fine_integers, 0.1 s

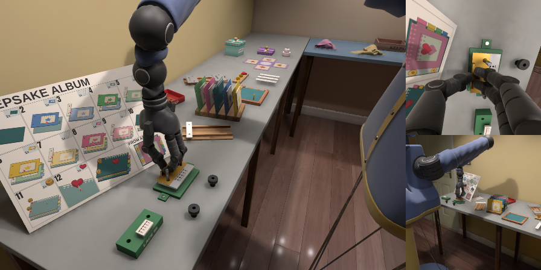R 633 84 54, -8 -1 -100, -100 -2 8, 0, tips 0 -12 175, 15 10 178, -15 10 178. Base. Camera 303 552 509, 36 -77 -54, -90 -43 1
63257,8391,5392,21964,-21538,-863,0,0,-1211,17539,1517,982,17769,-1517,964,17756,0,0,0

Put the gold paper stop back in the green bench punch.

63279,8394,5407,21971,-21543,-858,0,0,-561,17239,1517,332,17519,-1517,365,17506,-7,-3,1
